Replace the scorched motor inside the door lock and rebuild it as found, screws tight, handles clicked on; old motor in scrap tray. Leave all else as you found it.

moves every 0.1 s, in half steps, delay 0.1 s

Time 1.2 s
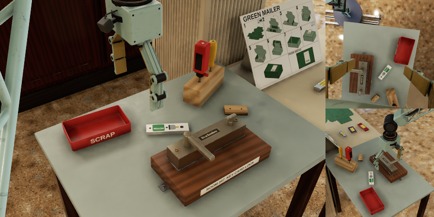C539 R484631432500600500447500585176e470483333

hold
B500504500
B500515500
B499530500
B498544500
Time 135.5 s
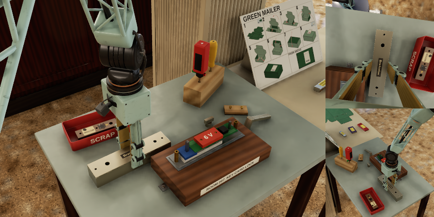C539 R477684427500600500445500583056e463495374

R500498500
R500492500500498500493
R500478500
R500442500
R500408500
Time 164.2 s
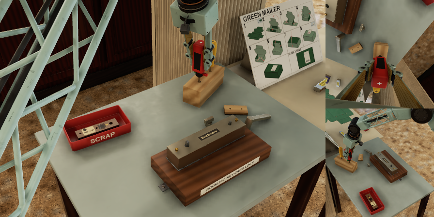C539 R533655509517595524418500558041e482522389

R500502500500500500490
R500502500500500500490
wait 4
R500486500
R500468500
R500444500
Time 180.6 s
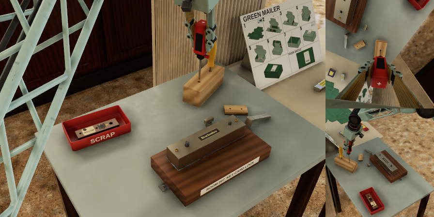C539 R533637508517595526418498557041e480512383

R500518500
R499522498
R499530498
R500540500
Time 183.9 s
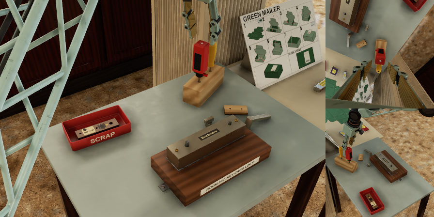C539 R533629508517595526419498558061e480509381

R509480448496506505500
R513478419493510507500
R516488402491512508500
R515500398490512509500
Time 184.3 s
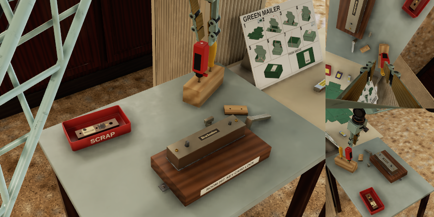C539 R535626496515596523422498562032e480503375

R516502395490512509500
R516518402488514508500
R512546415487514509500
R509576441487512509500
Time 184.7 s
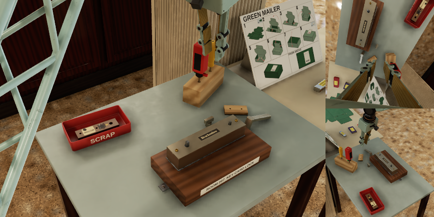C539 R538628475512598517428497569032e483493365

R506596469487512509500
R500604490487512509500
R500606500488514508500
R500604500490514507500
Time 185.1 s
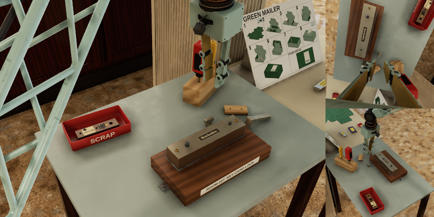C539 R538648469506599508435498576032e488500370

R500604500493512507500
R500600500493510507500
R501592497493510507500
R499570498496508505500
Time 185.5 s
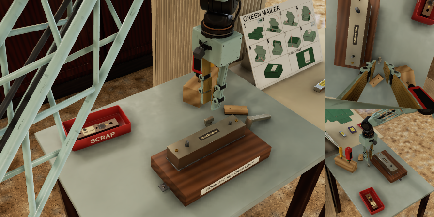C539 R538670469501600501442500581032e494516380

R500542500
R500516500
hold
R502502499
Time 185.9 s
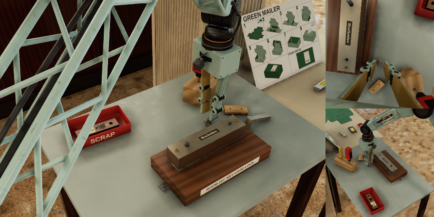C539 R538678469500600500444500583032e496523384

hold
hold
hold
R500510500
R500522500500502500500
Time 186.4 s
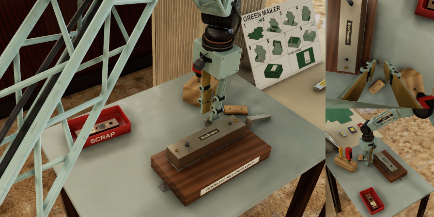C539 R539678469500600500444500583032e496523383

R500532500
R500534500
R500522500
R500508500
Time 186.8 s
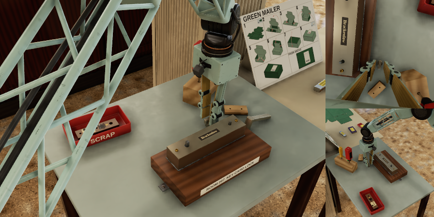C539 R539684469500600500445500583032e497527385

hold
hold
R500500500500500500468
hold
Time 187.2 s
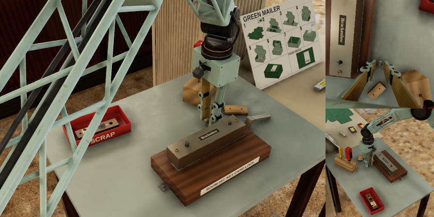C539 R539685469500600500445500583032e497527385

hold
hold
hold
hold
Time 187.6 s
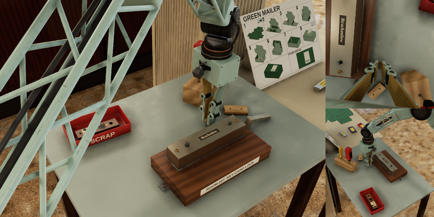C539 R539685469500600500445500583011e497527385

hold
R500488500
R500472500
R500442500
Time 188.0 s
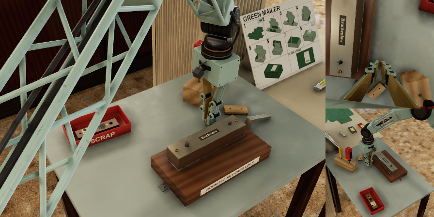C539 R539684469500600500445500583010e497526385

R500418500
R499402498
R503398493
R514410474
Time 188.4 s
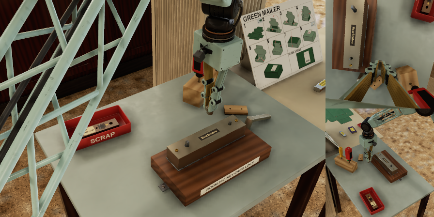C539 R538668469500600501445499583010e495517380

R526426449
R536458425498500501500
R541484414
R539510418
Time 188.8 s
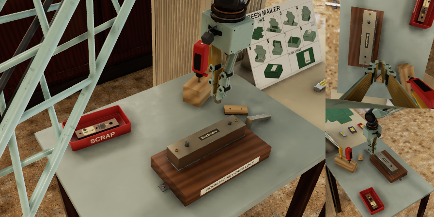C539 R543652459500600501444499583010e495505370

R532520433
R520520462
R507514486
hold
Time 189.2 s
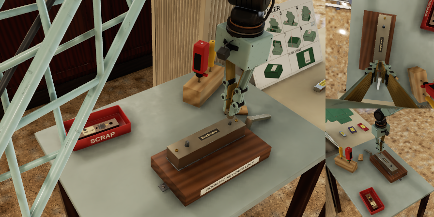C539 R550655445499600501445499583010e500500363

hold
hold
hold
R500502500
